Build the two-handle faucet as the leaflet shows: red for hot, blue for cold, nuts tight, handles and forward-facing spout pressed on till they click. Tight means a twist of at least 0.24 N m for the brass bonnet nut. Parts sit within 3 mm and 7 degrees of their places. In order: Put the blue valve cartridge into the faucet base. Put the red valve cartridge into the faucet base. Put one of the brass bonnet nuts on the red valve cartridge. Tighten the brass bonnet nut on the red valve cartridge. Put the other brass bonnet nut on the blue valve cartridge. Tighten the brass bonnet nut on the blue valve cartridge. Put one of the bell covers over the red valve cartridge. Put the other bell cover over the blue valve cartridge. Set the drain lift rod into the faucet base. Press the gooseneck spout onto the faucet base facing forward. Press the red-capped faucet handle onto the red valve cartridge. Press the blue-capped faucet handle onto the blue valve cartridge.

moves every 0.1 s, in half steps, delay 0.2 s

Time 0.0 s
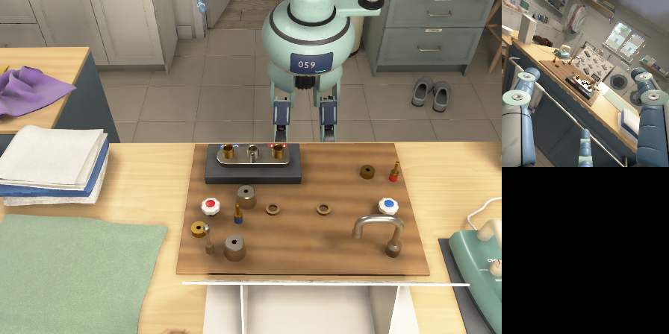C547 R467650575538508408408496461142t500418647i571541647m429541647e491576612

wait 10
B501499500
B504495500
B509490499
B513484499
B517479499
B521475499
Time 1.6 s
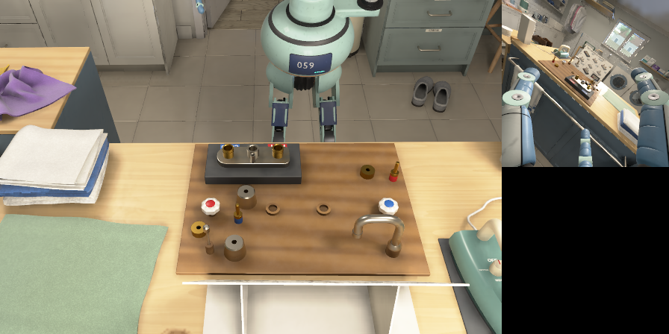C547 R464650573538508408408496461142t500418647i571541647m429541647e487576609

B524472498
B526469498
B529467498
B530465498
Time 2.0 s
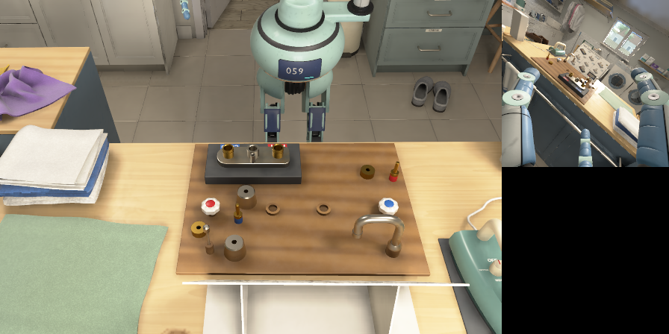C547 R452650564538508408408496462142t500418647i571541647m429541647e475576599

B530464498
B531463498
B531463498
B530465498
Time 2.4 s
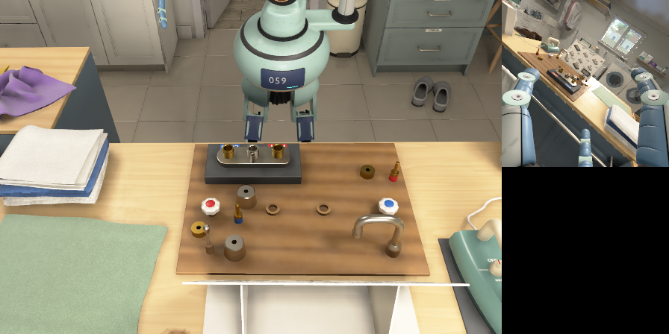C547 R437650551537508408407496462142t500418647i571541647m429541647e459576586

B528467499
B525470499
B523473498
B520476498
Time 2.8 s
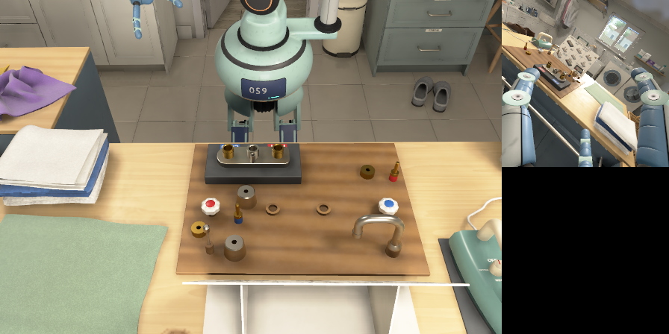C547 R421650539537508407407496463142t500418647i571541647m429541647e444576574

B516481499
B513486500
B509490500
hold
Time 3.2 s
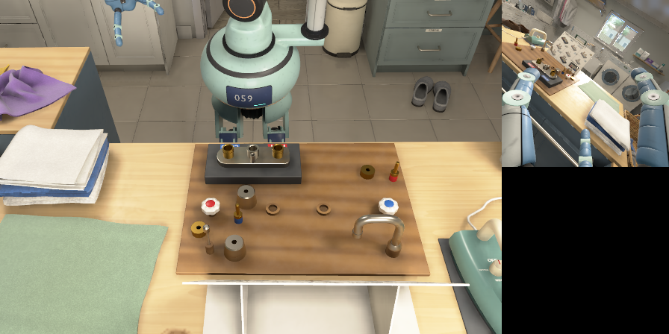C547 R411650531537508407407496463142t500418647i571541647m429541647e435576567

hold
hold
hold
hold
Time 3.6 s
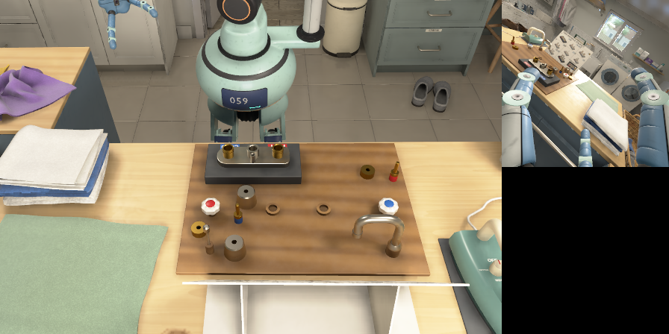C547 R409650530537508407407496463142t500418647i571541647m429541647e434576566

hold
hold
R504504492505496497500t500502500i498499500m502499500
R508510484511492495500t500512500i490494500m510494500
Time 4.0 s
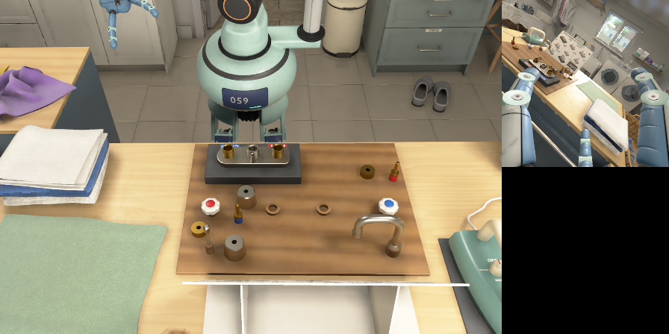C547 R409650530537508407407496463142t500418647i571541647m429541647e434576566

R512518475519486492500i490494500m510494500
R514522468522482489500t500510499i491495499m509495499
R516524464525480487500t500507499i491495499m509495499
R518526463527480486500t500505500i490495500m510495500
